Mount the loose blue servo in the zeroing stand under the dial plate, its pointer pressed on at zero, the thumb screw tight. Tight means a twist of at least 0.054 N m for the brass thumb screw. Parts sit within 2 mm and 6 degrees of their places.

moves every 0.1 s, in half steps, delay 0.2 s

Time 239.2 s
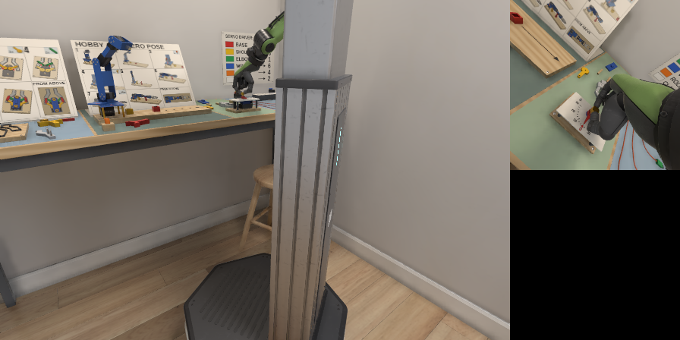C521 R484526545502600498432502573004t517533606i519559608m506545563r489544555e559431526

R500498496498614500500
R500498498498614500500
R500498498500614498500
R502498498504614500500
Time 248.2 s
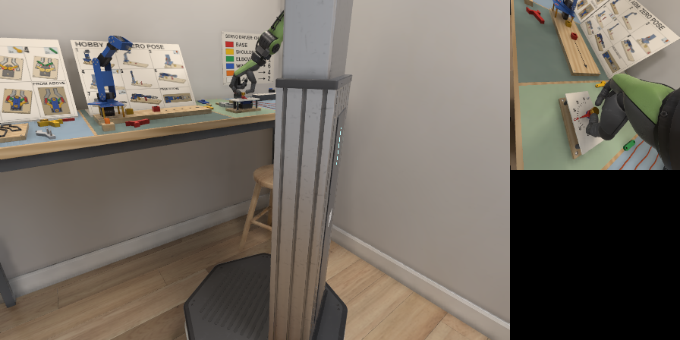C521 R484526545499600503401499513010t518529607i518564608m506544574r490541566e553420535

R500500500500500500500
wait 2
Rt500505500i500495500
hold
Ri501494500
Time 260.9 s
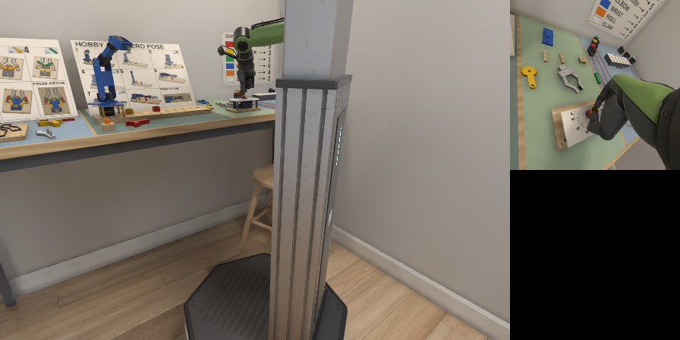C521 R485525544499600497525503597004t518533606i518559608m506544567r490541560e553458509

R500502496508590499500
R500502498506548499500
hold
hold
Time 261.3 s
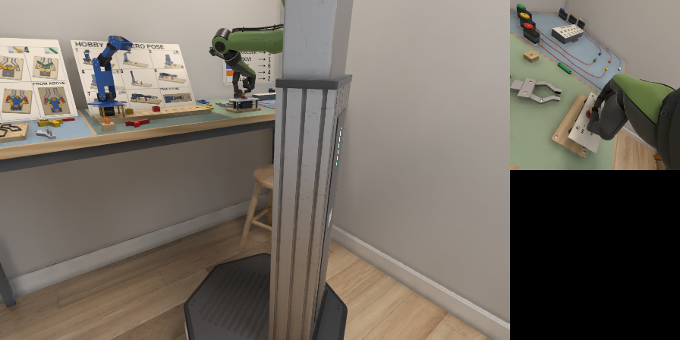C521 R485525543498600502581500559004t518533606i518559608m506544567r490541560e536471504

Rt500504498m500500499r500501498
hold
Rt500502499i500498499r500500499
Rt500499500i500499500m500500501r500499502
Rt500498500i500501500m500500501r500499502
Rt500496501i500503500
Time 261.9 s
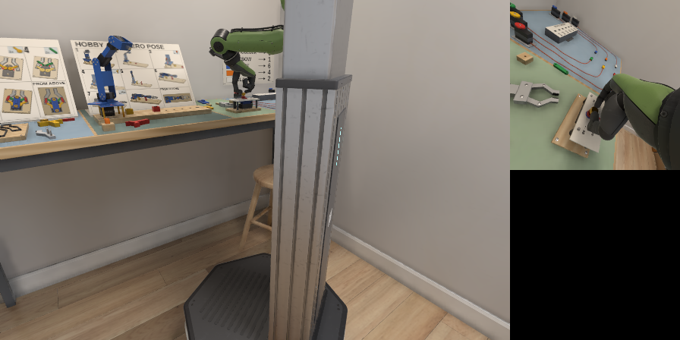C521 R485526544499600503582500557004t518533606i518559608m506544566r490542559e534472504

Rt500496501i499504500
Rt500498500i499504500
Rm500499503r500500503
Rt500501500i500501500m500499505r500499504
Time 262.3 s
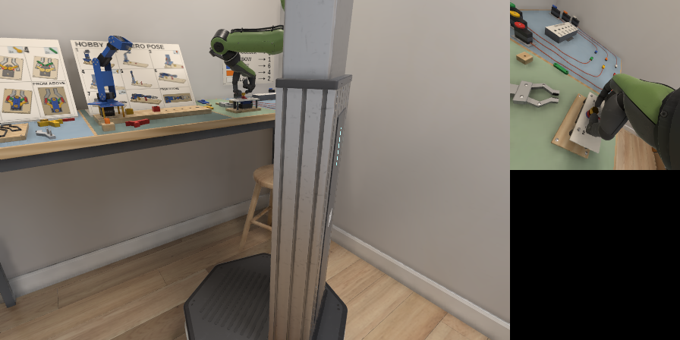C521 R485526544499600503582500557009t518529607i518563608m506544567r490541560e534472504

R502498502496476500500m500500505r500499504
R502498504492434499500m500500504r500500503
R501500506492400499500
R500500504496386500500r500500501
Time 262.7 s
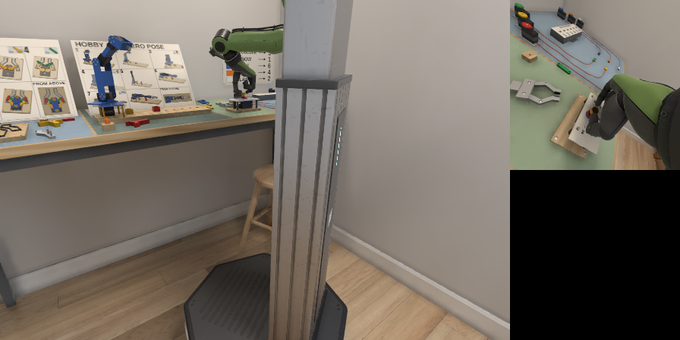C521 R485526544499600501575500566009t518530607i518564608m506543572r490540565e536471504

R498500500500384500500
R498500500502386500500
R496502500502386502500
R496500500500384500500
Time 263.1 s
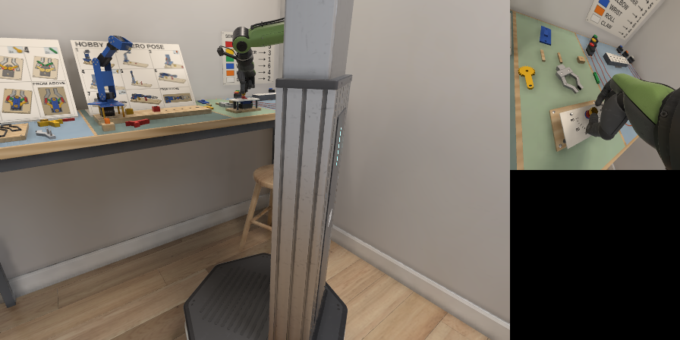C521 R485526545501600498506502600009t518530607i518564608m506543574r490540566e553458509

R496500500498384498500
R496500500496384499500
R494502499498386500500
R496500499505386505500
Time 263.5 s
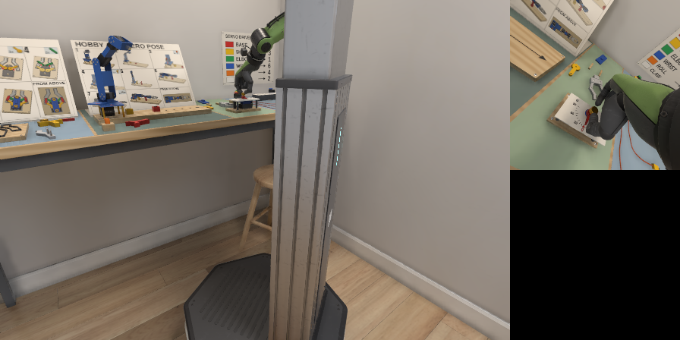C521 R485526545503600499432502573009t518530607i518564608m506543574r490540566e560434524

R500496500507410509500
R502496500505454507500
hold
hold
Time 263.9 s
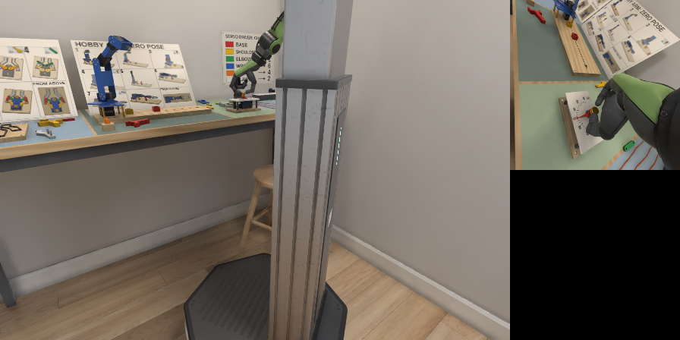C521 R484526545499600504401498512009t518530607i518564608m506543574r490540566e554421534

R500500500500500500500
hold
hold
Rt500505500i501495500
hold
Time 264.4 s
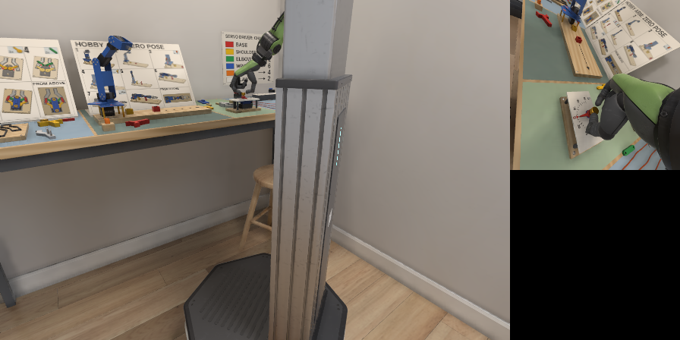C521 R484526545498600504401497510009t518530607i518564608m506543574r490540566e554421535

Ri501495500
Rt500499500i500499500
Rt500500498i500498498
Rt500501498i500496498m500500498r500500497
R498502500498524496500t500502498m500500497
R500502502491566491500t500503499m500500497r500500497
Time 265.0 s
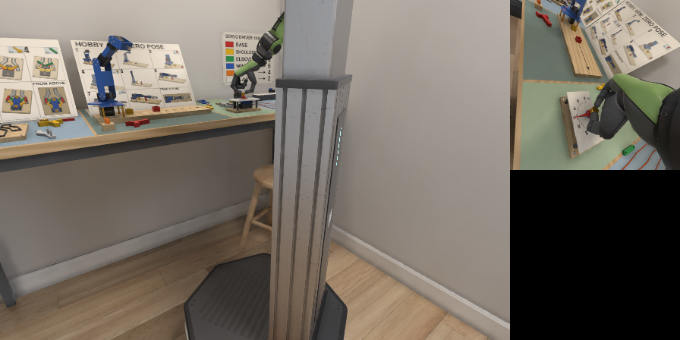C521 R484526545498600504401498510004t518533606i518560608m506543574r490540566e554421535

R502500502491600491500i501496499m500500497r500500497
R504500501498614496500m500500497
R504502500502616502500r500501498
R504502498502616502500m500501498
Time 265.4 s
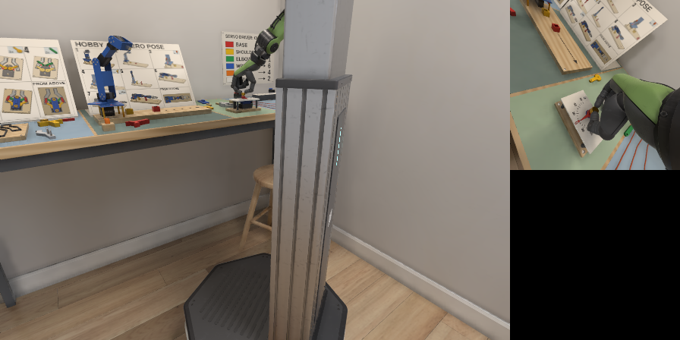C521 R484526545503600499412503547003t517533606i518559608m506543570r490540562e556424532

R504502498500616502500
R502502500498616500500
R500502500498616498500t500504499i500495498m500500499r500501499
R502502500498616498500
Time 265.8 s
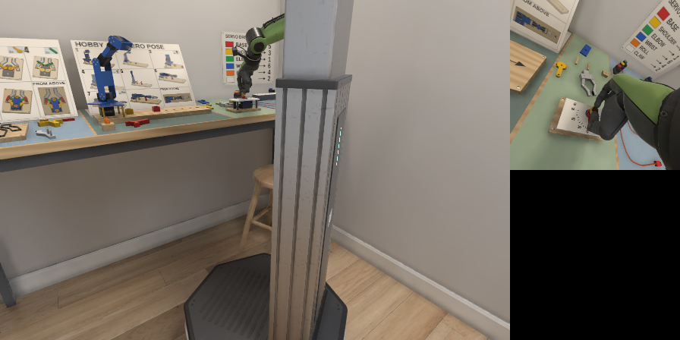C521 R485526544500600498474502597004t518533606i519559608m506544567r490541560e559446515

R502502500502614500500t501505498i501494497m500500498r500501498
R502502498508616499500
R501502496508590499500m500500497r500501497
R500502498506548497500
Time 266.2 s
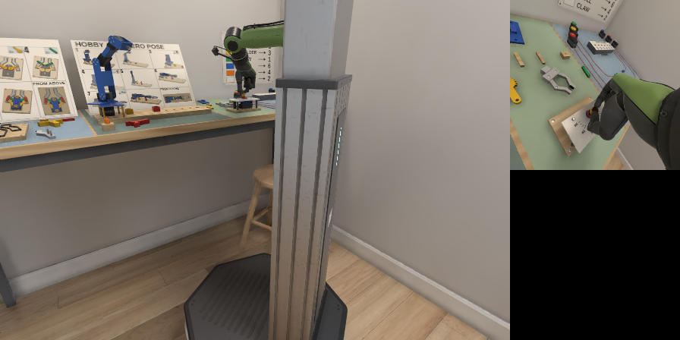C521 R485526544498600498552503585003t517533606i518559608m506544566r490542559e544466505

hold
hold
Rt500504499i500495498m500501500
Rt500501499i500498499m500501500
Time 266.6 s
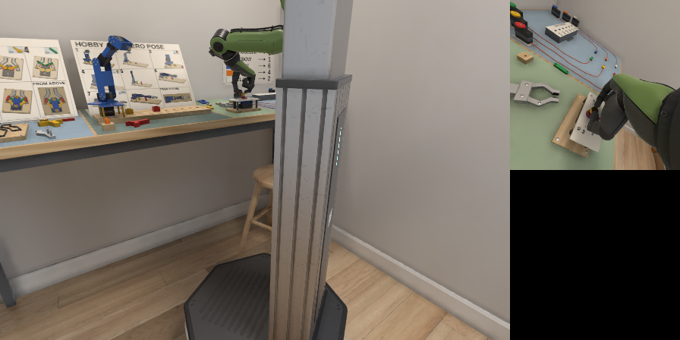C521 R485526543499600502582499557003t518533606i518559608m506544563r490543556e534472504

Rt500499500i500501500m500500501
Rt500497501i500502500m500499500
Rt500496501i500504500
Rt500497500
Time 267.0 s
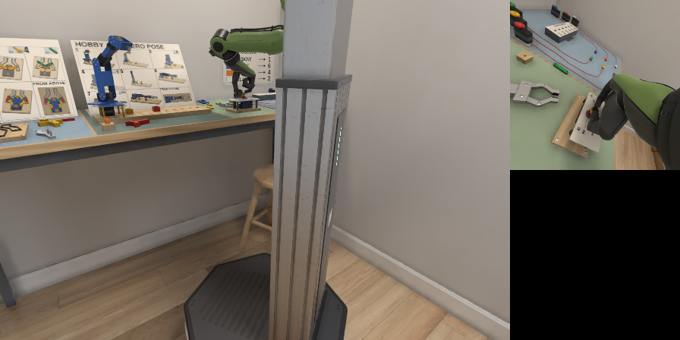C521 R485526544499600502582499557004t518533606i518560608m506545563r490543556e534472504

Ri500503500m500499504r500499503
Rm500500506r500498506
R500498500500492500500m500500508r500497507
R502498504494456501500m500500506r500498506
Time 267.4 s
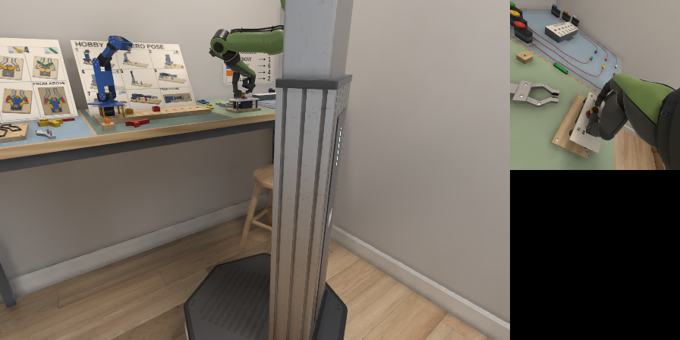C521 R485526544499600502582499557009t518530606i518564608m506544564r490543557e534472504

R502500504490414499500m500500504
R502500504492390499500m500500502r500500502
R498500502498384502500m500500502
R496500500500384502500r500500501
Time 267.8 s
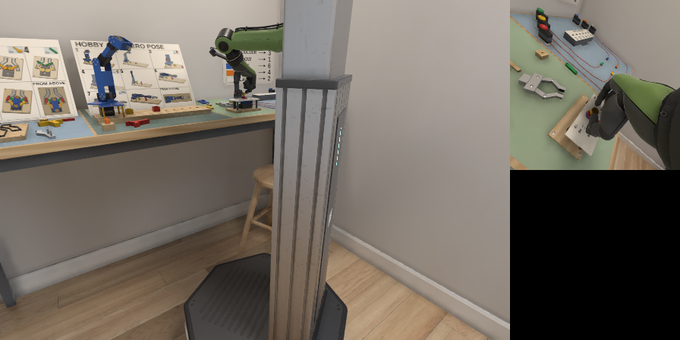C521 R485526544499600498562502578010t518530606i518564608m506543573r490540565e541468505

R496502500502384502500t500500501
R496500500502386500500
R498500500500386500500
R496500500496384500500
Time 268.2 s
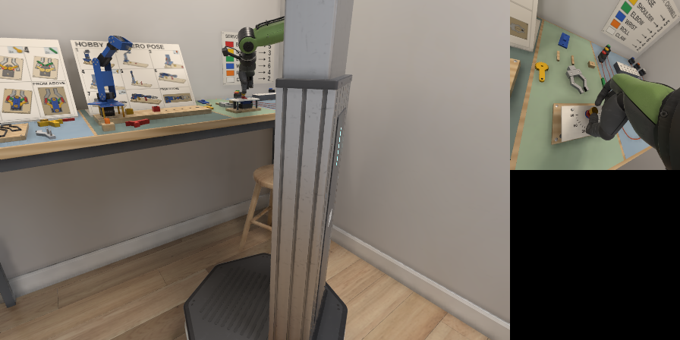C521 R485526545501600498485502599010t518529606i518564608m506543574r490540566e558450513

R496500500496384500500
R494500499502386504500
R498498498509394509500
R502496498507432509500
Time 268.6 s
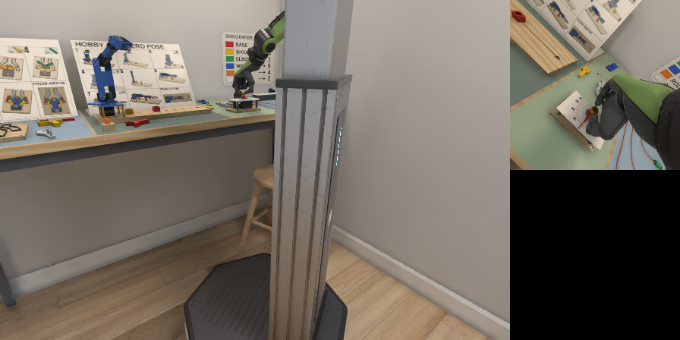C521 R485526545503600499418503557010t518529607i518564608m506543574r490540566e557426530

R502496500502472504500
hold
hold
Rt500504500i500496500
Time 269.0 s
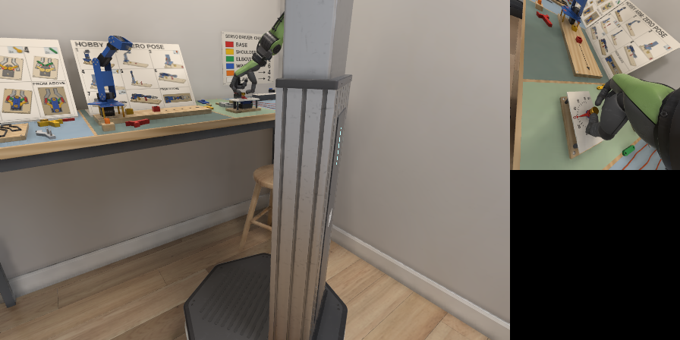C521 R484526545498600504400497509010t518529607i518564608m506543574r490540566e554421535

Rt500505500i500495500
Ri500495500
R500500500i501495500
Rt500498499i500498499
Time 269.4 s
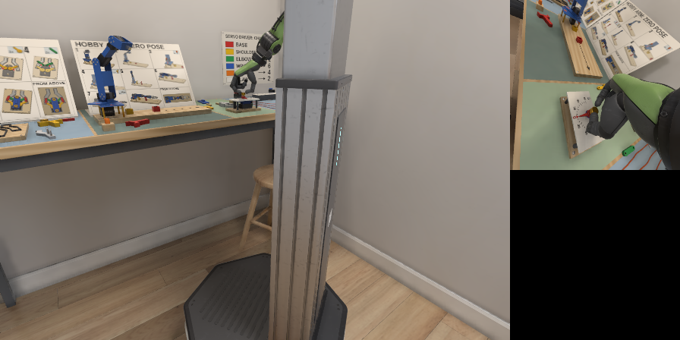C521 R484525545498600504400498509005t518532607i518561608m506543574r490540566e553420535

Rt500501498i500497498m500500498r500501499
R500502500500508500500m500500497r500500497
R500504502495546495500t500504498i501496498m500500497
R502502502491586491500m500500497r500500497
R504500501493610495500m500500497r500500497
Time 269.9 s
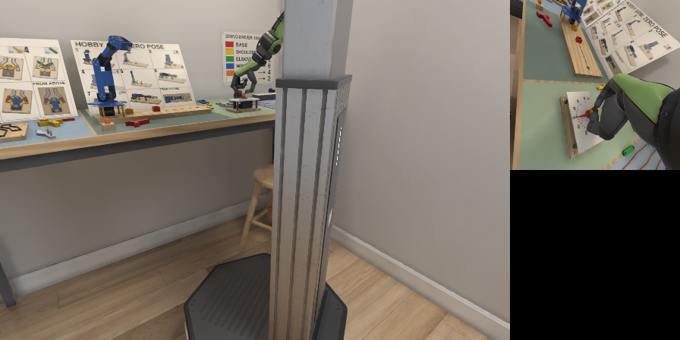C521 R484526545498600504401498511004t518533606i518559608m506543573r490540565e554421535

R504502501500616500500m500500497r500501498
R504502500502616502500r500501498
R504502500502616502500
R502504500498616500500
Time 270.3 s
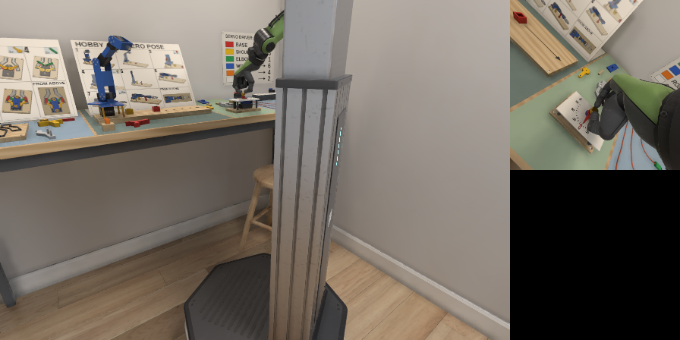C521 R485526545503600499430503572003t518533606i519559607m506543569r490540561e559430527

R500504500498616500500
R502502502498616498500
R502502500500616498500
R502502498504616500500
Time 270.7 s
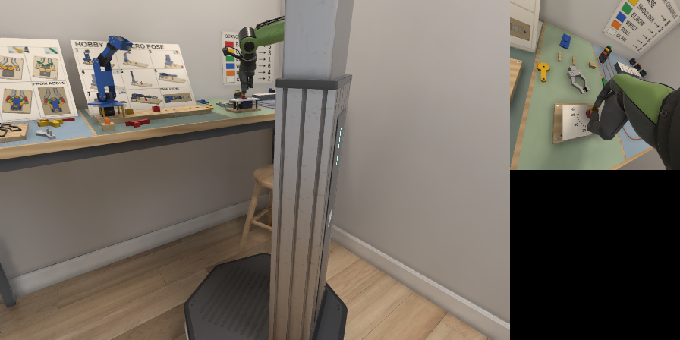C521 R485526544500600497504503600003t518533606i519559607m506543568r490541560e555455510

R502502498510608499500
R500502498508570499500
Rt501503499m500501499
R502502500500506500500
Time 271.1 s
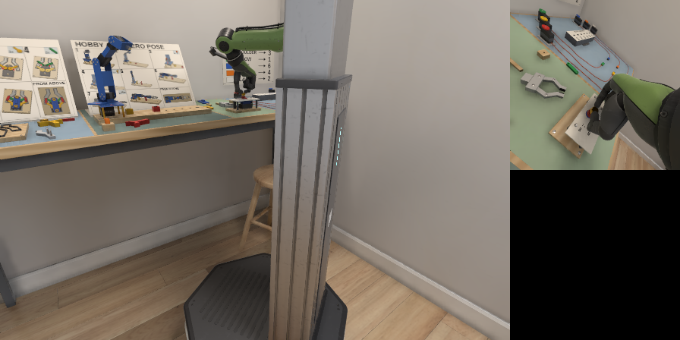C521 R485526544498600501574501567003t517533606i519559607m506543568r490541560e537470504

hold
Ri501495498m500500498r500501498
Ri500496499r500501499
Rt500501500i500499500m500499500r500499500
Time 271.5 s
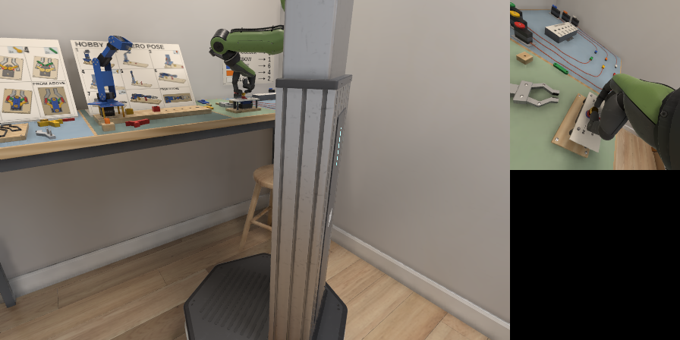C521 R485526543499600503582500557004t518533606i519560608m506544567r490541560e534472504

Rt500499500i500501500m500500501r500499501
Rt500497501i500502500
Rt500496501i500504500
R500500502500500500500t500497500
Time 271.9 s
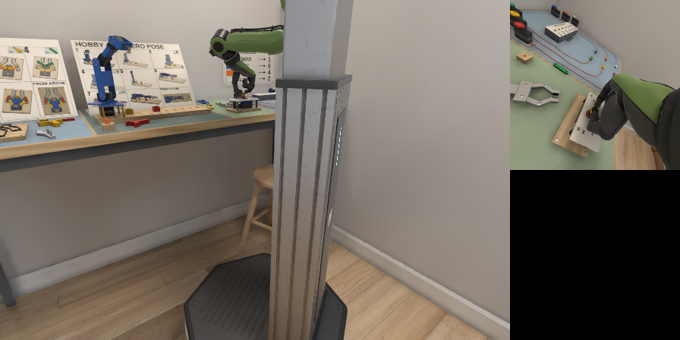C521 R485526544499600503582499557004t518533606i518560608m507544566r490541559e534472504

Rt500499500m500500503r500500502
Ri499501500m500500505r500499504
R500500500498492500500m500500505r500499505
R502500504494454501500m500500504
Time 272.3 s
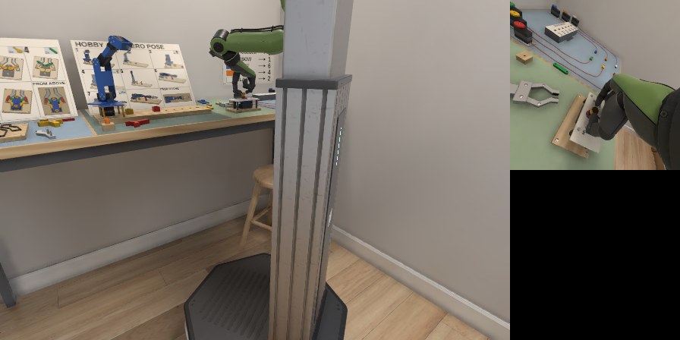C521 R485526544499600503582499557010t518529606i518564608m506544567r490541560e534472504

R502500504490414499500r500500503
R502500504492390499500
R500500502498384502500m500500501
R498500500500384502500t499500500
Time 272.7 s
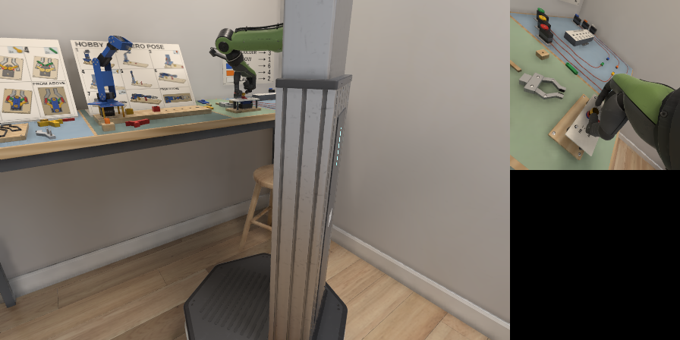C521 R485526544499600498562502579010t518530607i518564608m507544573r490540565e541468505

R496502500502384502500
R496502500502384500500
R496500500500384500500
R496498500498386500500
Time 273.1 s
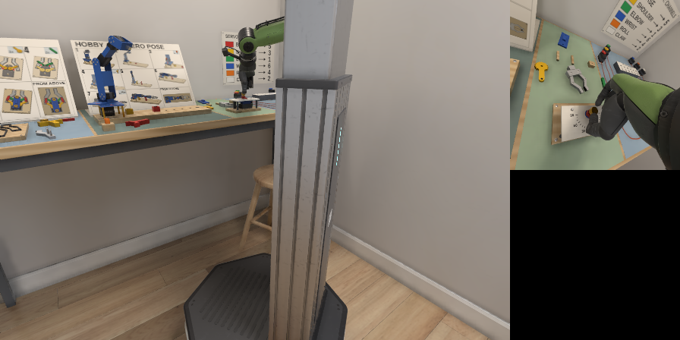C521 R485526545501600498485502599010t517530607i518564608m507544574r490540566e558450513

R496498500496386500500
R496500499502384504500
R498498498509392509500
R502496498509430509500
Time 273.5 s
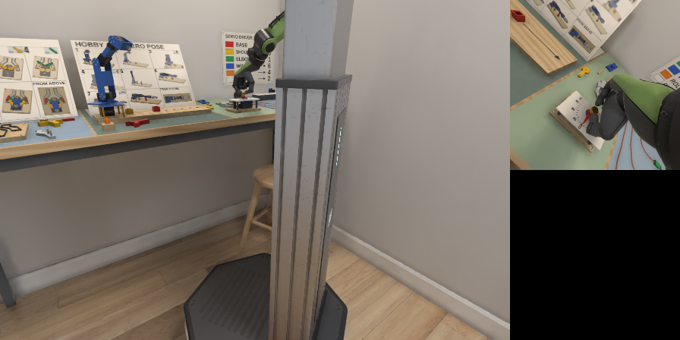C521 R485526545503600500418503557010t517530607i518564608m507544574r490540566e557426530

hold
R500498500500496500500
hold
R500500500
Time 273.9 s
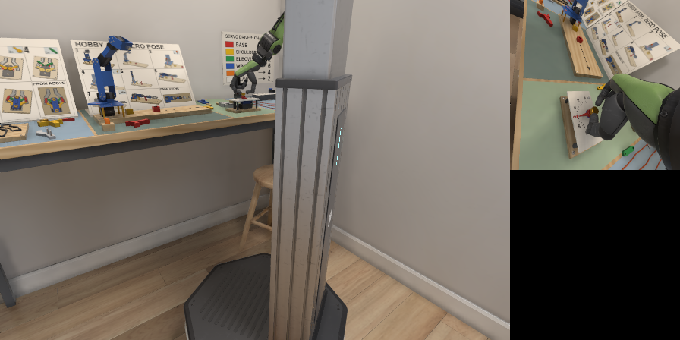C521 R484526545498600505400497508010t517530607i518564608m507544574r490540566e554421534

hold
hold
Rt500505500i500495500
hold
Ri500495500
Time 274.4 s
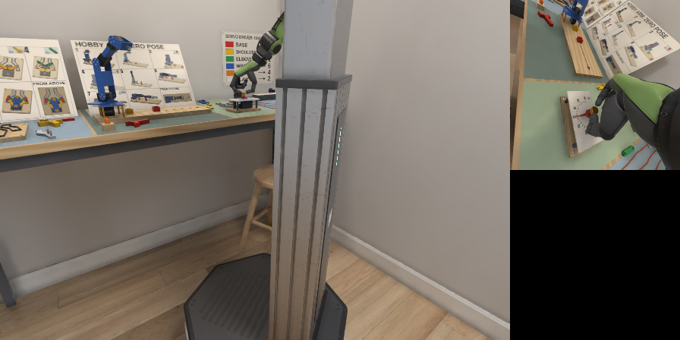C521 R484526545498600505400498509010t517530607i518564608m507544574r490540566e554421535

Ri500497500
Rt500499499i500498499
Rt501501498i501496498m500500498r500500498
R498502500498524496500m500500497r500500497
R498502502491568493500t501503498i501496498m500500497r500500497
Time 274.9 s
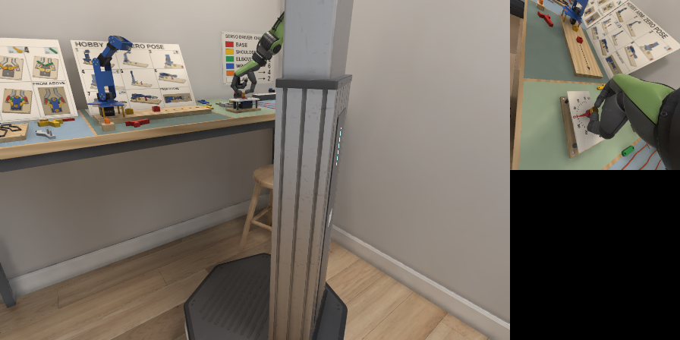C521 R484526545498600505400498509004t517533607i518560608m507544574r490540566e554421535

R502502502489602493500t500503499m500500497r500500497
R504502500496614499500m500500497r500500497
R504502500500616500500m500500497r500501498
R504502498502616502500i500496499r500501498
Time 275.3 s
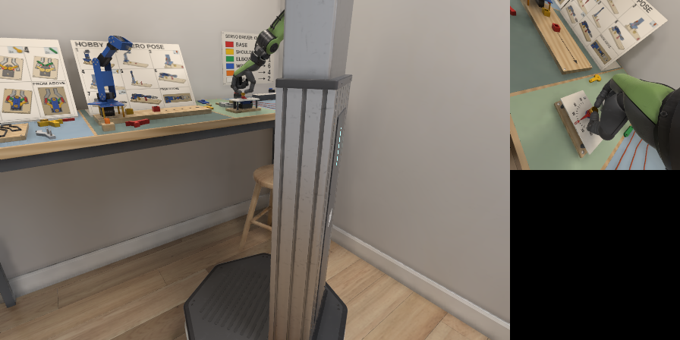C521 R484526545503600500412503547004t518533606i519559607m507544570r490540563e556424532

R502504498500616502500
R500504498498616500500
R500502500498616498500
R500502502498616498500t501504498i501495498m500500499r500501499
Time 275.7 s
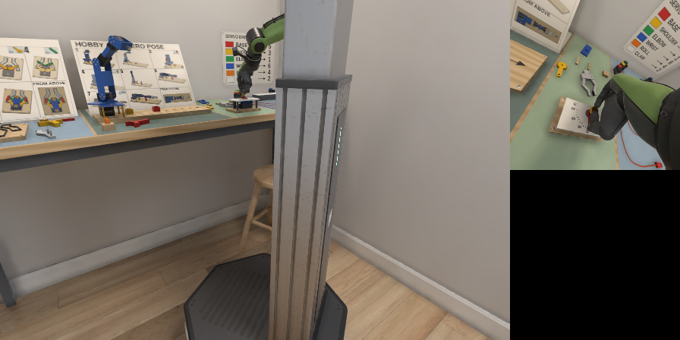C521 R485526544500600498473502596003t517533606i518559608m507544567r490541560e559446515

R502502500502616498500
R502502498506618499500t501505498i501494497m500501498r500501498
R500502498510592499500
R500502498506548499500m500500497r500501498
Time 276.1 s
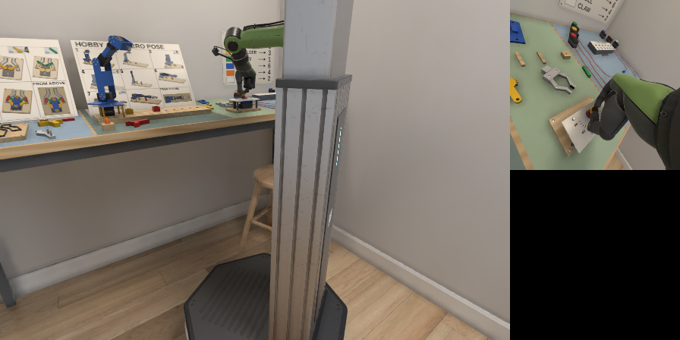C521 R485526544498600498552503585003t517533606i518559608m507544567r490542559e544466505

hold
hold
R502502502
hold
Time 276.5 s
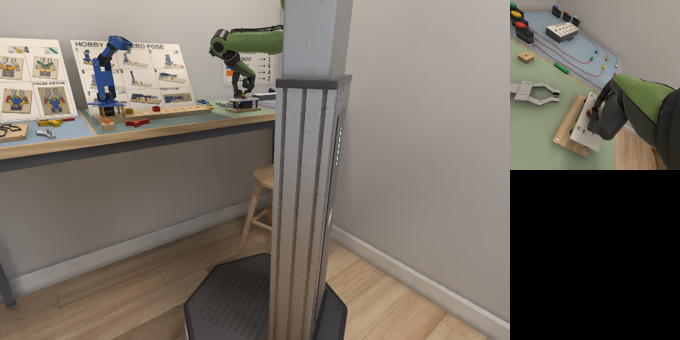C521 R485526543499600503582500557003t518533606i518559608m507544564r490543557e534472503

Rt500503499i500496499
Rt499500500i500499500
Rt500498500i500502500
Rt500496501i500503500
Rt500496500i499504500
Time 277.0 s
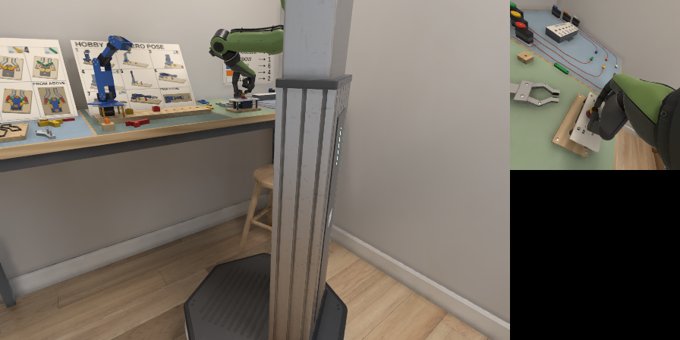C521 R485526544499600503582500557003t518533606i518559608m507544563r490543557e534472504

hold
Rt500500499i500502500m500499505r500498504
Rt500501500i500501500m500500506r500497506
R500500502496476500500m500501507r500498507
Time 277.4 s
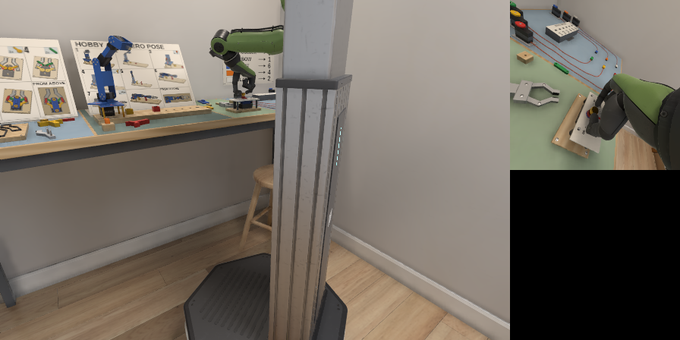C521 R485526544499600502582500557010t517529606i518563608m507544563r490543557e534472504

R501500506492434499500t500500501m500500506r500499505
R501500506492400499500r500500503
R500498504496386500500m499500503r500500502
R500500500500384502500
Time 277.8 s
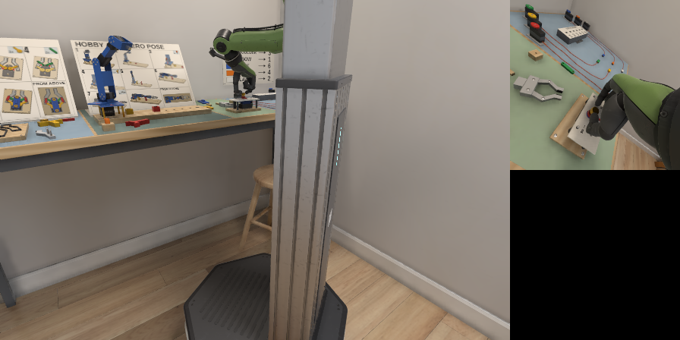C521 R485526544499600499569501572009t517530606i518564608m507544571r490540564e539469504

R498502498502382502500m500500501
R496502500502382500500
R496500500500384500500
R496498500498384500500
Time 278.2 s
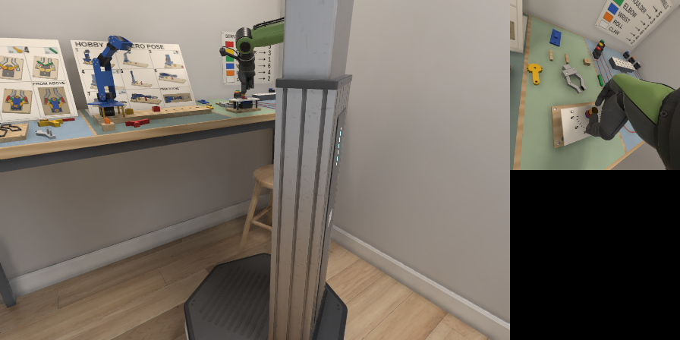C521 R485526545501600498495502600009t518530607i518564608m506544574r490540566e556453511

R496498500496384500500
R496500499500384502500
R498500496509384505500
R500496498511408509500
